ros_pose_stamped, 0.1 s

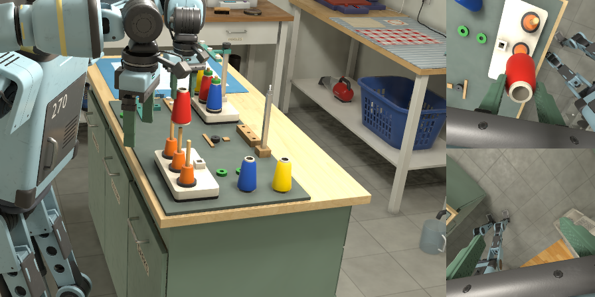R 400 -408 432, 0 0 -100, 0 -100 0, 110. L 356 184 287, -1 1 -100, -83 -56 0, 42. Base. Camera 714 -1513 936, -12 90 -42, 98 17 8
right_pose: {position: {x: 0.4002, y: -0.4076, z: 0.4319}, orientation: {x: 1.000, y: 0.000, z: 0.000, w: 0.001}}
right_gripper: {position: 0.1100}
left_pose: {position: {x: 0.3560, y: 0.1840, z: 0.2868}, orientation: {x: -0.883, y: 0.470, z: 0.004, w: 0.001}}
left_gripper: {position: 0.0417}
base: {forward: 0.0000, left: 0.0000, turn_left: 0.000}

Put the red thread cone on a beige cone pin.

right_pose: {position: {x: 0.4003, y: -0.4075, z: 0.4318}, orientation: {x: 1.000, y: 0.000, z: 0.000, w: 0.001}}
left_pose: {position: {x: 0.3559, y: 0.1840, z: 0.2648}, orientation: {x: -0.883, y: 0.470, z: 0.004, w: 0.001}}
left_gripper: {position: 0.0388}
base: {forward: -0.0002, left: 0.0001, turn_left: 0.000}
